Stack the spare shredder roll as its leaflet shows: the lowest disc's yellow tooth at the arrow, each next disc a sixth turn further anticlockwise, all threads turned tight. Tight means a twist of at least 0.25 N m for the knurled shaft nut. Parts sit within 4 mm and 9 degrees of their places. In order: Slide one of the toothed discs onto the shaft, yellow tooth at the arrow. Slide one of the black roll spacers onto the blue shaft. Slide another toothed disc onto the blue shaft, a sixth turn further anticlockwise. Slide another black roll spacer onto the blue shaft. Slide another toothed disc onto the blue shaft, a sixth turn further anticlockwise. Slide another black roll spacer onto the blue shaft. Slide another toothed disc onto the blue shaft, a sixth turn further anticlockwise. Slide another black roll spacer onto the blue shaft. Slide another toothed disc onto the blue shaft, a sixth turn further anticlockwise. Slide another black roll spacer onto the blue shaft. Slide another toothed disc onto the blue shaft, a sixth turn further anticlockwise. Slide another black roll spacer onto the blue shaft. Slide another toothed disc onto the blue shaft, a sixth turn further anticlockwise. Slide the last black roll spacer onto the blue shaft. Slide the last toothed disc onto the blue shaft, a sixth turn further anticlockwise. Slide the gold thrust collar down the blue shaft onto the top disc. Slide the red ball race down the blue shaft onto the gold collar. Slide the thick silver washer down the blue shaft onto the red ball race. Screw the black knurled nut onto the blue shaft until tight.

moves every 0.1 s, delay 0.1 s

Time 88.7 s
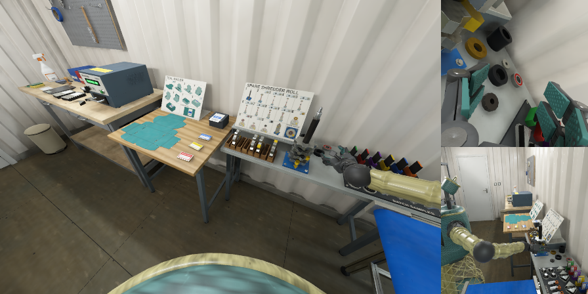C540 R651634401525536590583444500077e686561253

R517512557499506525500
R516516551499506524500
R511519541499505523500
R506522526499504519500
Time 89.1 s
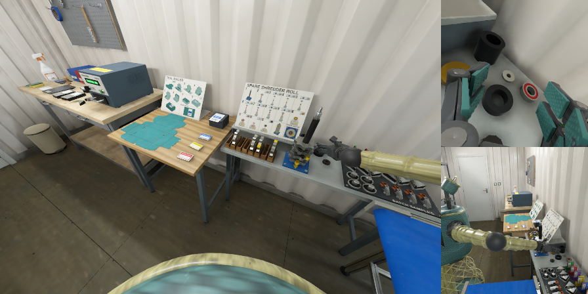C540 R658640425517545587597478492077e680557273

R503522513499503515500
R501517505500502509500
R500508502500501504500
hold
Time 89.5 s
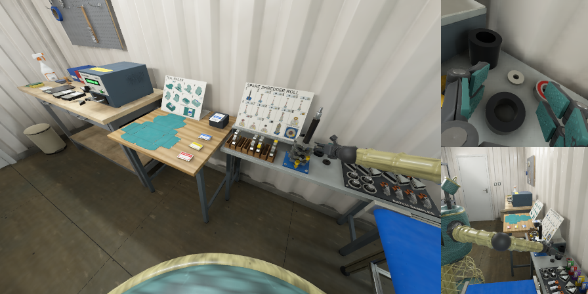C540 R661649432510550586599500488077e678562280

hold
hold
R499504500
R498509499
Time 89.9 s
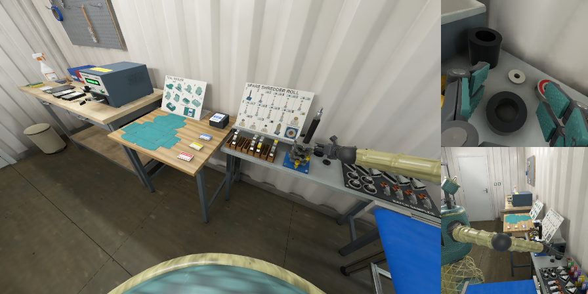C540 R661650432510550586599501488077e679562280

R498512499
R499511499
R499507499
R499502500500500500460
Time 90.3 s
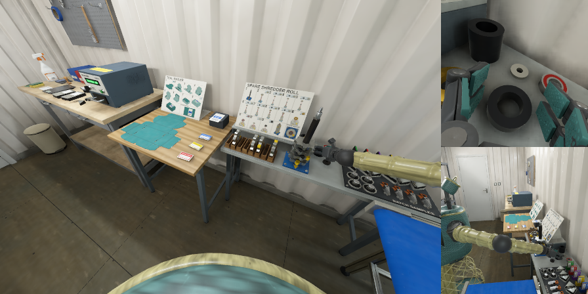C540 R660655432510550586599501488077e679565281

R499500500500500500460
R499501500500500500460
R500500500500500500460
R500501500500500500490
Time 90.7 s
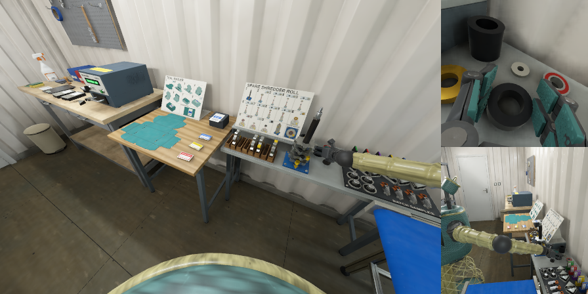C540 R660655432510550586599501488058e679566281

R500501500500500500490
R500501500500500500490
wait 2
R499490499
R498477498500501500500
R494459494500503500500
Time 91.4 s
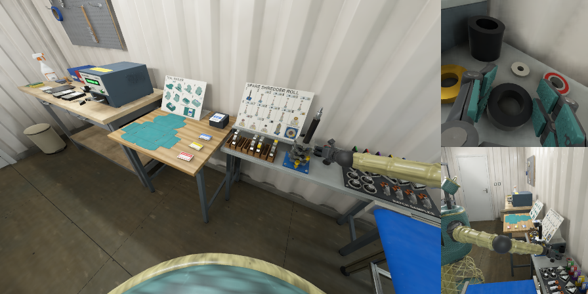C540 R660654432510550586599501488058e679565280

R490448489500505499500
R488441486500506499500
R487440485500507500500
R487440485500507500500
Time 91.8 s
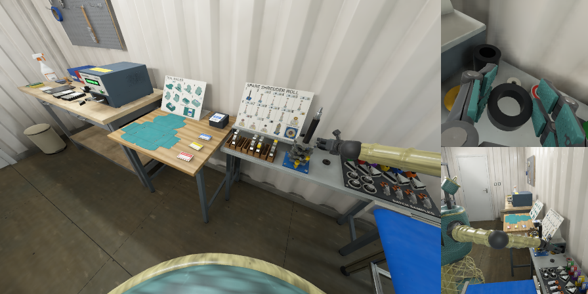C540 R657635427516550585598501482058e679554274

R488440485500508500500
R488439485500508500500
R487439484500507500500
R487438484500507500500
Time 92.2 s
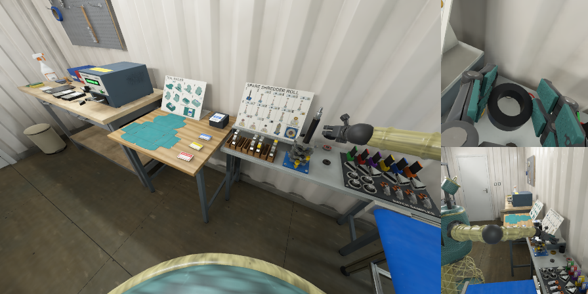C540 R652610421525550583596501471058e679543266

R487439485500508500500
R483440486500508499500
R478441488500508499500
R470444491500508500500
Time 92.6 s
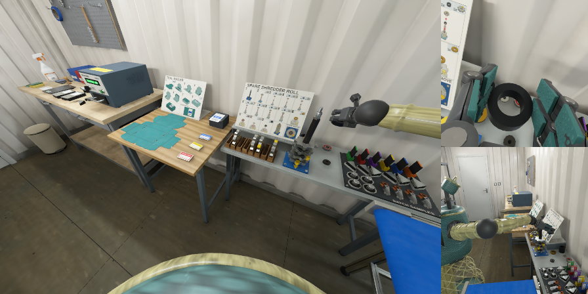C540 R647585414533550580592501461058e677533260

R463449495500508500500
R455456499500508500500
R452464501500507500500
R456476502500506499500
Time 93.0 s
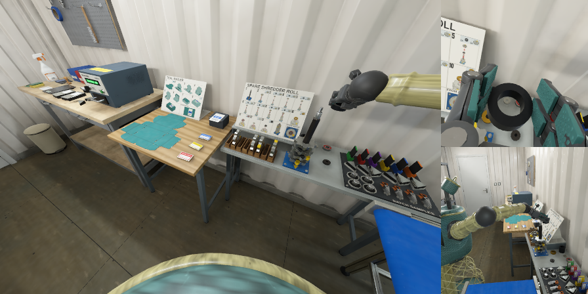C540 R632564411542550576587501451058e669517265

R466488502500506499500
R479503502501505500500
R489514501501504500500
R496512500
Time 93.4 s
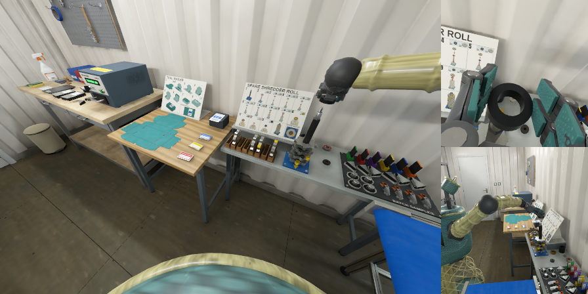C540 R618559412549550572582501443058e659507274

hold
hold
hold
hold
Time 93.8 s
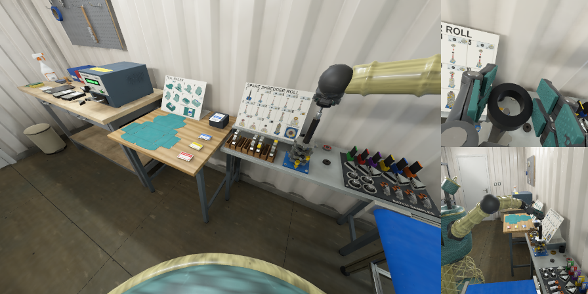C540 R617562412550549571581501442058e658507276

hold
R499511500
R499523500499500500500
R500532500
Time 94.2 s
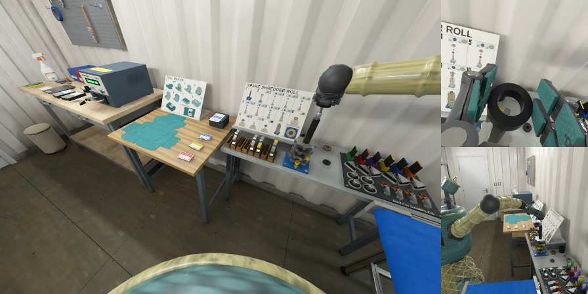C540 R617564412550549571581501442058e658507277

R500534500499500501500
R499531499
R499527499
R499529499
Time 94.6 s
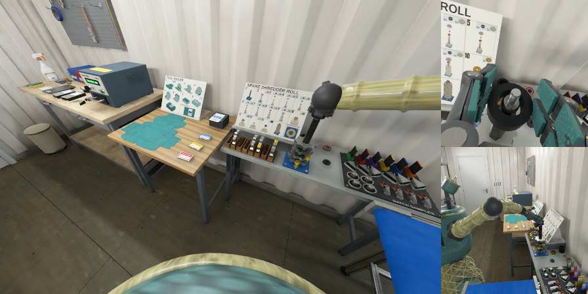C540 R617578412550551570581501442058e659511281

R499535499
R499544500
R500551500
R499549500
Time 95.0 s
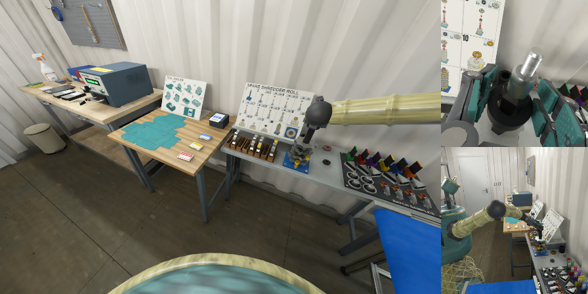C540 R617594412550551570581501442058e659517287

R499543499
R499531499
R499520499
R499509499
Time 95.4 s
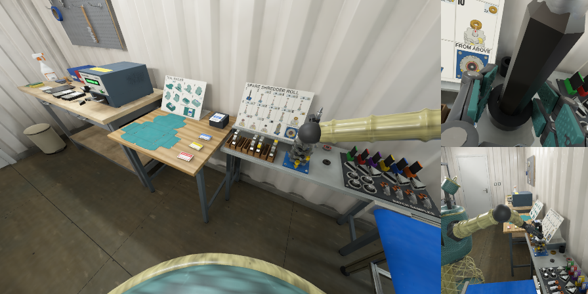C540 R617612412550551570581501442058e659525294

R499503499500500500518
hold
hold
R499499499
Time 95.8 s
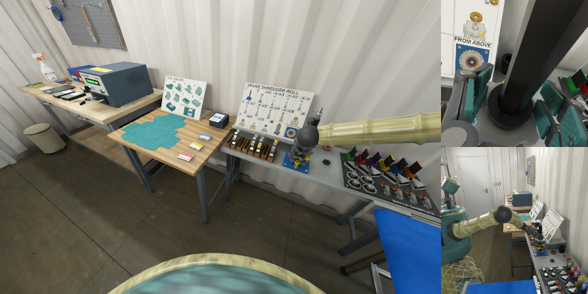C540 R617615412550551570581501442075e660526295

hold
hold
hold
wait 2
R493494492
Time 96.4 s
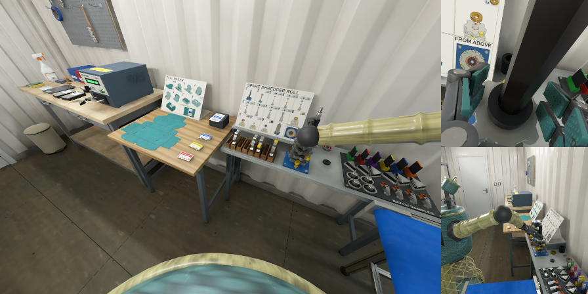C540 R617615412550551570581501442076e660526295

R486488484500500500496e498490494
R474483479499500501500
R463483480497499502489
R454489491495499503500
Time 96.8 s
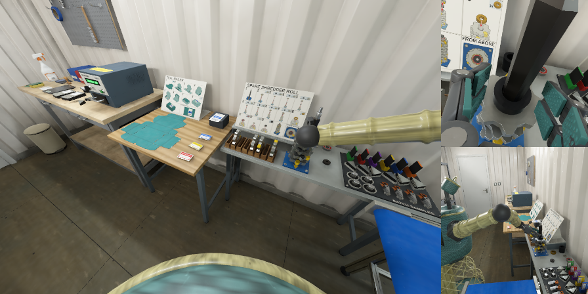C540 R611611406549551570582501442072e659522293

R450497505493499504486
R448507519491498505500
R447513528490497506488
R447515531490497507500
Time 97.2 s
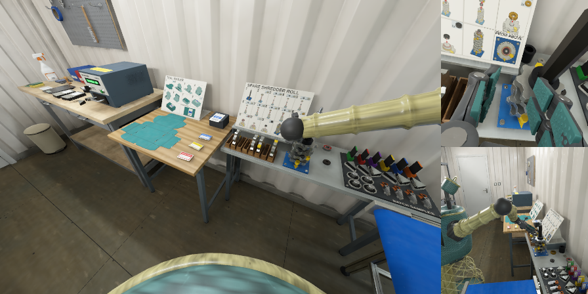C540 R591609407545560566583500444048e648516304

R448515532490497507492
R448515532490497506500
R448515532490497506497
R448515533490497507500
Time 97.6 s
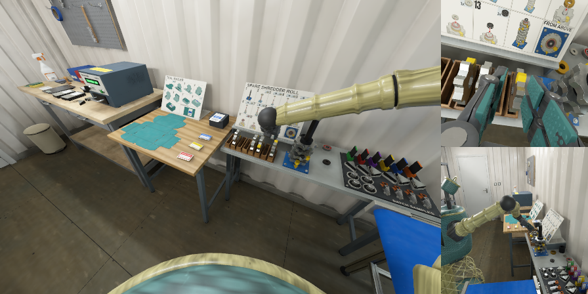C540 R568616420537573557585499447031e631517321

R448515533490497507500
R449515533491497507500
R449515532491497507500
R450515531491497507500
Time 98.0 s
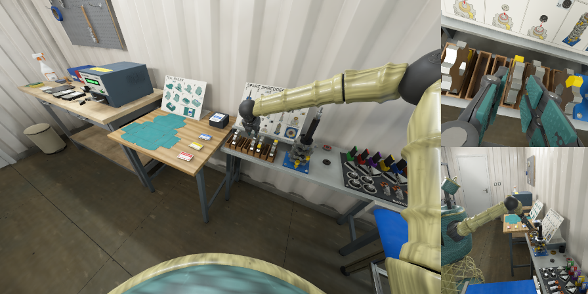C540 R546623433528584546587499450028e614524336

R455514529492497506500
R467512523494498504500
R479509515496498503500
R491505507
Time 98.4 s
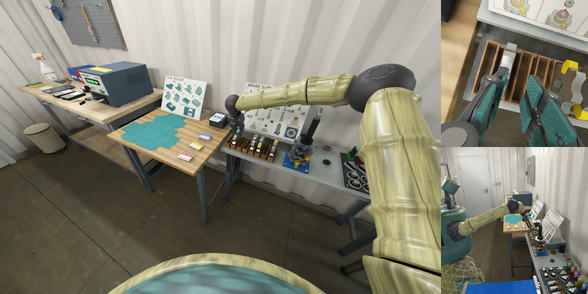C540 R527629445520592535588499453028e599534347

R498501502
hold
hold
R502506503
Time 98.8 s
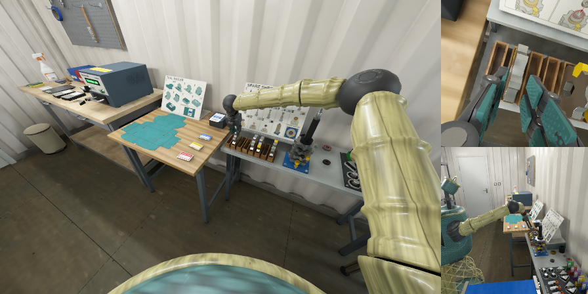C540 R525630447518592534589500454028e596536349

R503511505
R503515506
R503513505500500501500
R502508503
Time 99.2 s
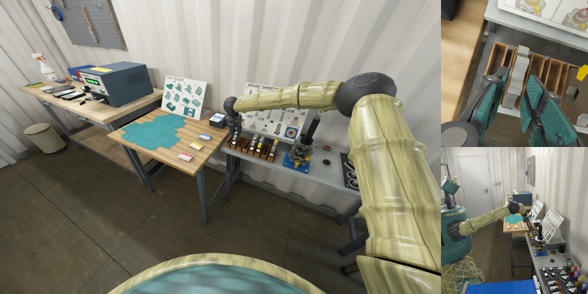C540 R526634449518592534589500454028e596539350

R501503501500500500472
hold
R499500500
hold
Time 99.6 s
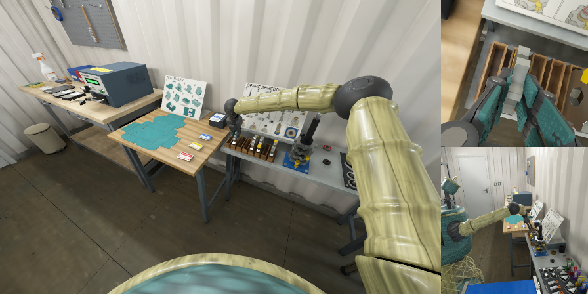C540 R526636450517593534589500454018e596540351

hold
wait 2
R500489500
R500476500
R502456499501499499500
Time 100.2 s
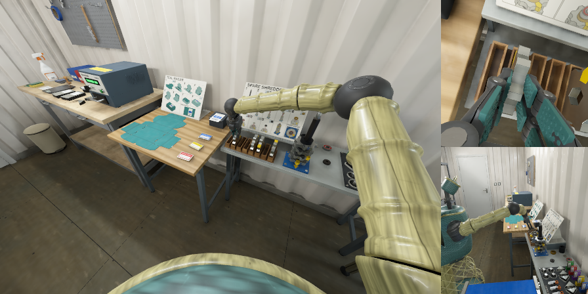C540 R526635449517593533589500454018e596540350

R505441494503497496500
R514441488505492490500
R523443480506487484500
R529446476506485481500
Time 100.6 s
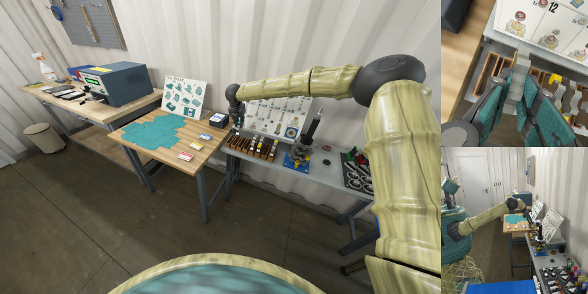C540 R531614446523589539592493462018e599528345

R530445475507484481500e520459468
R531448474507483480500e522461466
R532449474507484480500
R533449474507484480500
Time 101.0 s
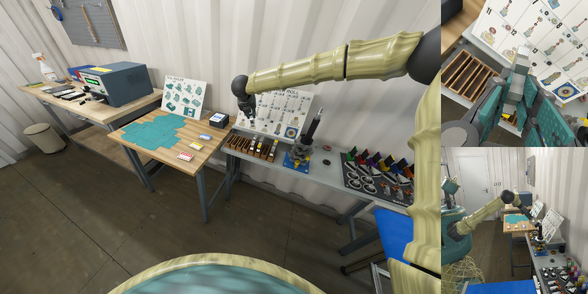C540 R544593436535576555593469483018e608510331

R533450474507484480500
R536454474507484479500
R538459474507485478500
R540466474507486478500
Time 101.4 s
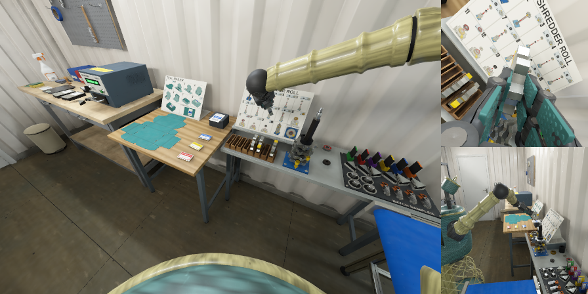C540 R559573425540558571582443500018e619497313

R543471473507487478500
R546478473508488478500
R548483473508489478500
R551489473508489477500
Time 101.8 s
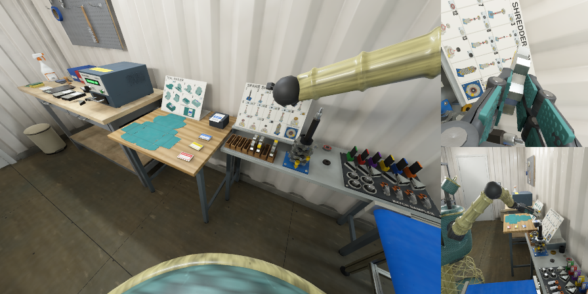C540 R579563415539536585559420507018e633491293

R552493474508490476500
R552495474508491477500
R550496476508491478500e545530451
R542503480508491479500e543535458
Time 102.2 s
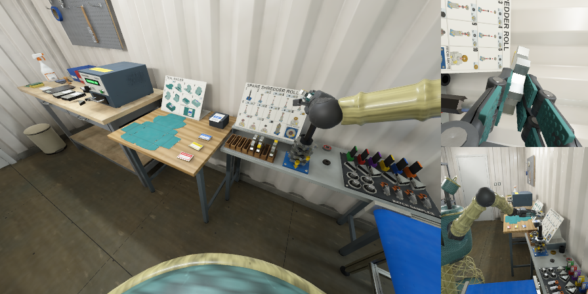C540 R601561404533514593528404504018e651497273

R532512485507493481500
R518518492506494485500
R506519496505496489500
R500510497503498493500
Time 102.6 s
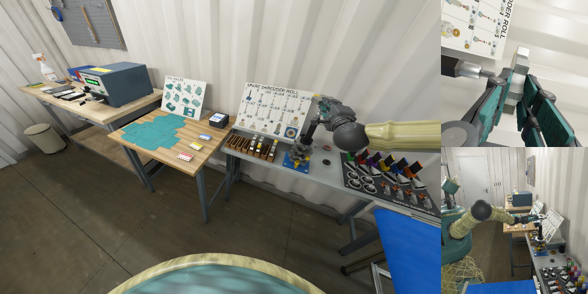C540 R613567399523499597504400498018e666510259

R499501499
hold
hold
R499508500503499500500
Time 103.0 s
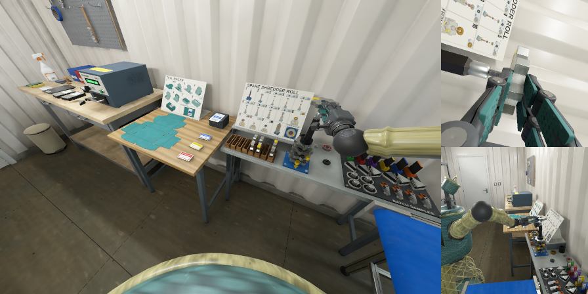C540 R614569399522498598500400498018e667512260

R499519499
R500528499503499499500
R500529500
R499525500502499499500
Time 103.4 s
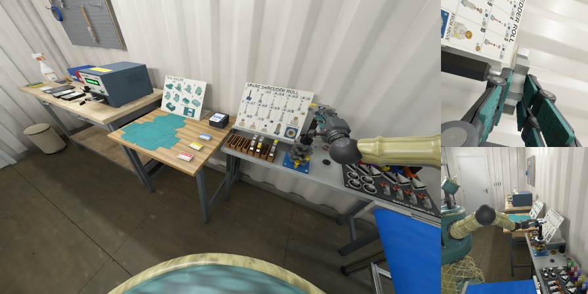C540 R614579398520496598500400496018e669517264

R499517499
R499512499
R499513499502500500500
R499521500
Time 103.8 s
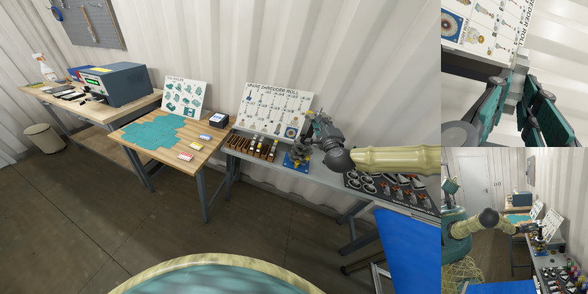C540 R614587399519495598500400495018e670523268

R499531500
R500540500
R500545500
R500540500
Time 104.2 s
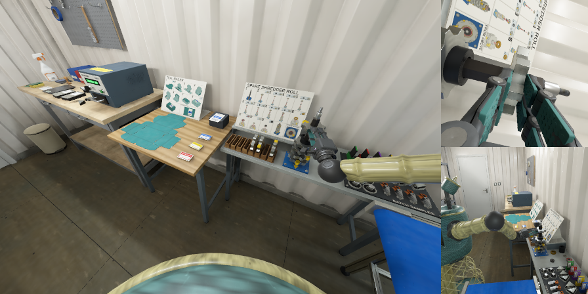C540 R614603398520495598500400495018e671529276

R499530500500500500500
R499519500499500500500
R499511500498500500500
R500504500499500500500
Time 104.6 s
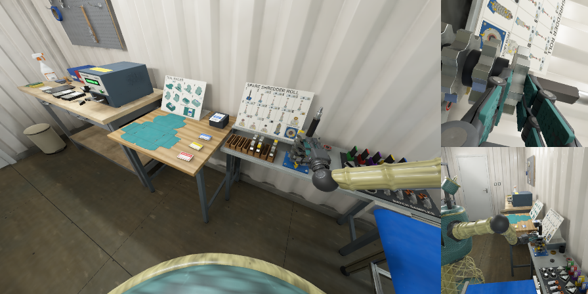C540 R614616399519498598501400498018e670536283

R500501499499499500510
R500501499499499500508
R500501499500500500500
hold
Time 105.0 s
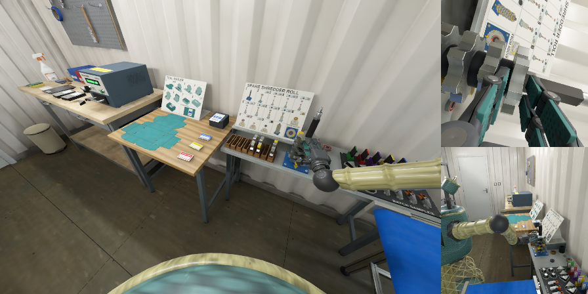C540 R614617399518500598501400500026e670535283

R499500499
hold
hold
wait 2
R497499488
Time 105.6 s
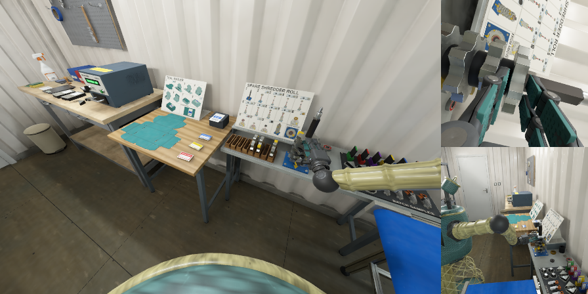C540 R614617398519500598501400499026e670536283

R494499474500500500503
R494497459499500501500
R497495453499500503510
R506492466498499506500e525519442
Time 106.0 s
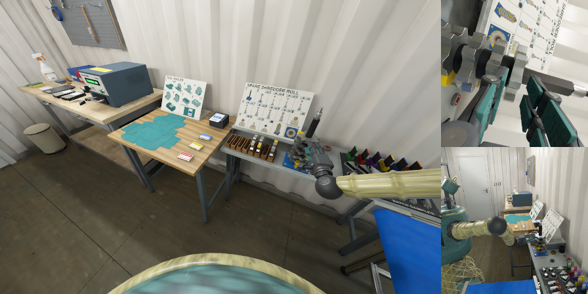C540 R613616388519501598501400500029e674537276

R515489484496499509500e526531433
R520488496495498510511e524540431
R524486507495498511500e519549438
R529483519495498512500e515554448
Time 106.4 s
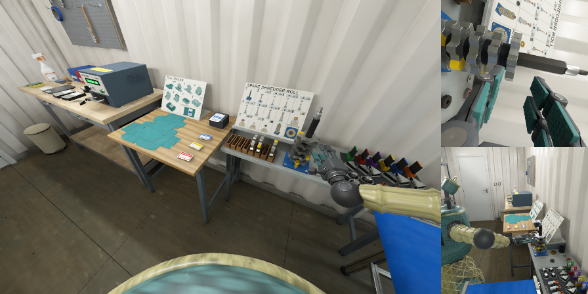C540 R618612379517508598513401506046e684548250

R533483527494497513510e509550462
R538481534493497515500e506538476
R543478539492496517510e501514494
R544479543491496518500e498479508
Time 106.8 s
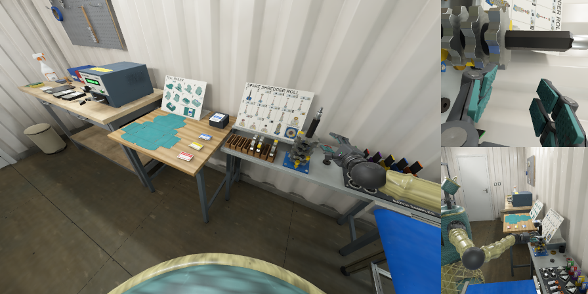C540 R632605390511520597531406515057e688567235

R540482545491496519508
R531491544491496518500e490448532
R522497542492496517500e487452538
R516504540492496516504e482451545
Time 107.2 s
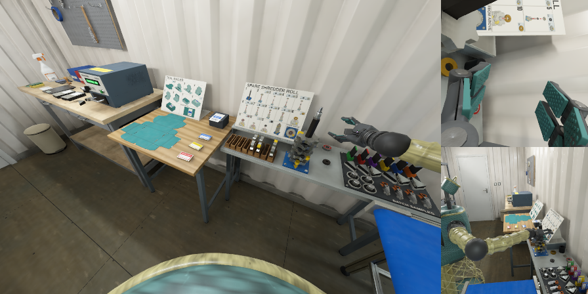C540 R649599409497534594554421530074e686553242

R510508536493496514500e477450548
R504510532494496512500
R502512530494497511500e468454553
R499514532494496512500e466466558
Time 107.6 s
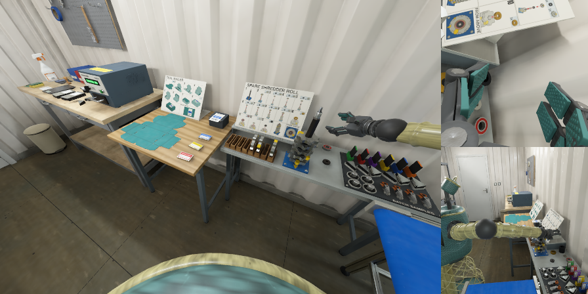C540 R653602424482541589567439542078e676531262

R495525537493495515500e462479569
R492532543492494516500e460494576
R489534544492494516500e464512573
R488534541492494517500e469527567
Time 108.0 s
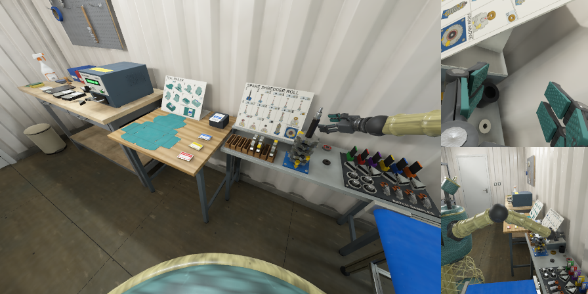C540 R652612440466545583574459553078e660522291

R490536535492494517500
R493541528493494516500
R495543521493495515500
R498537512494496513500
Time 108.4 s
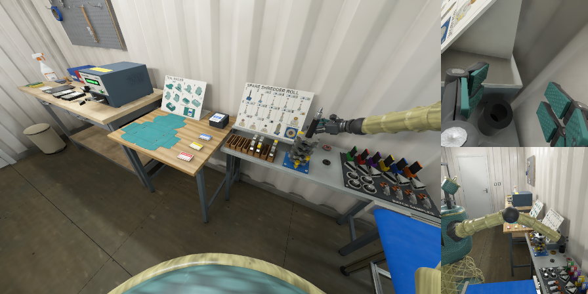C540 R647628456447544572575486564078e648537317

R499528505496497509500
R500514500499499505500
hold
hold
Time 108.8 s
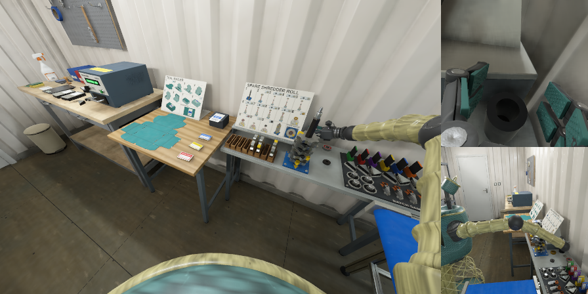C540 R647640459437541566573501568078e645553326

hold
R500505500
R500510500
R499512500
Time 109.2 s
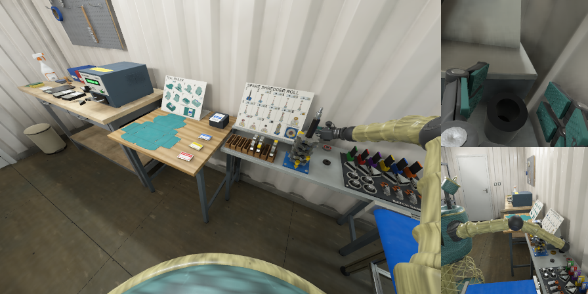C540 R647641459438540567573501568078e645553326

R499511500
R499507500
R499502500500500500460
R500500500500500500460
